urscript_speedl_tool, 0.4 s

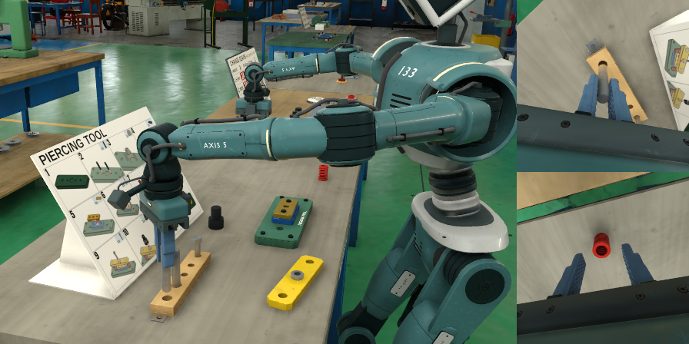R -4 499 1739, 1 100 0, 97 -1 -24, 53. L -152 471 851, 1 100 -2, -52 2 85, 15. Base. Camera 574, 1 34 94, 100 -3 0

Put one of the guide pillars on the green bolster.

speedl(in_tool([0.000, 0.000, 0.000, 0.00, 0.00, 0.00]), a=5) # right
rq_move(133) # right
speedl(in_tool([-0.066, 0.037, -0.169, -0.01, -0.01, 0.06]), a=5) # left
rq_move(255) # left
set_base([0.000, 0.000, 0.000])
